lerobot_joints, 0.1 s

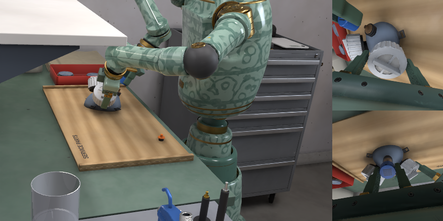R joints 123 -13 -120 114 -130 76 -78, 383 75 111, 49 4 -87, -14 99 -4, 34. L joints 79 56 -88 113 -103 57 -152, 458 143 77, 10 -57 -81, 14 82 -56, 83. Torso joints 304. Base. Camera 631 1540 570, -25 -90 -35, -97 23 11
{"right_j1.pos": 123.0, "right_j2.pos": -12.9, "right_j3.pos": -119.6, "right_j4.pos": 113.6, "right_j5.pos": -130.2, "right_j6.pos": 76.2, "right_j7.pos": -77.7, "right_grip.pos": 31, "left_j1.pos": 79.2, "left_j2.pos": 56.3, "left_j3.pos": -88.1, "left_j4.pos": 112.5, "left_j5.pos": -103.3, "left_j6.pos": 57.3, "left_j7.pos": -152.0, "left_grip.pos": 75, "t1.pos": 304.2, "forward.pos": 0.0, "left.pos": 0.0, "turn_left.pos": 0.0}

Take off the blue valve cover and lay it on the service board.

{"right_j1.pos": 126.6, "right_j2.pos": -3.3, "right_j3.pos": -112.4, "right_j4.pos": 114.1, "right_j5.pos": -119.2, "right_j6.pos": 78.5, "right_j7.pos": -79.7, "right_grip.pos": 18, "left_j1.pos": 79.6, "left_j2.pos": 56.0, "left_j3.pos": -88.3, "left_j4.pos": 112.4, "left_j5.pos": -103.7, "left_j6.pos": 58.0, "left_j7.pos": -151.7, "left_grip.pos": 83, "t1.pos": 304.4, "forward.pos": 0.0, "left.pos": -0.1, "turn_left.pos": 0.0}
